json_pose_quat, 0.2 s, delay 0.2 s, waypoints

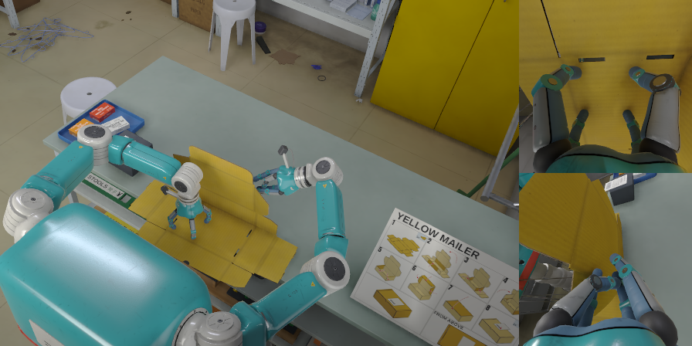R 536 -72 992, -29 81 -51, 48 -34 -81, 0, tips 0 20 109, 18 0 130, 0 24 130, -16 0 131. L 415 85 815, 3 -1 -100, 67 74 1, 85, tips 0 50 123, 50 0 123, 0 -48 123, -50 0 123. Base. Camera -315 -502 2072, 61 31 -73, 53 -84 9
{"right": {"position": [0.536, -0.072, 0.992], "rotation": [0.495, -0.817, -0.295, 0.001], "gripper": 0.000, "thumb": [0.000, 0.020, 0.109], "index": [0.018, 0.000, 0.130], "middle": [0.000, 0.024, 0.130], "ring": [-0.016, 0.000, 0.131]}, "left": {"position": [0.415, 0.085, 0.815], "rotation": [0.014, 0.362, 0.932, 0.001], "gripper": 0.085, "thumb": [0.000, 0.050, 0.123], "index": [0.050, 0.000, 0.123], "middle": [0.000, -0.048, 0.123], "ring": [-0.050, 0.000, 0.123]}, "base": [0.000, 0.000, 0.000]}

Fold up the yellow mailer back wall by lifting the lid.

{"right": {"position": [0.529, -0.073, 0.990], "rotation": [0.489, -0.814, -0.312, 0.011], "middle": [0.000, 0.022, 0.130], "ring": [-0.020, 0.000, 0.132]}, "left": {"position": [0.414, 0.086, 0.799], "rotation": [0.006, 0.367, 0.930, 0.002], "thumb": [0.000, 0.049, 0.123], "index": [0.049, 0.000, 0.123], "ring": [-0.053, 0.000, 0.124]}}
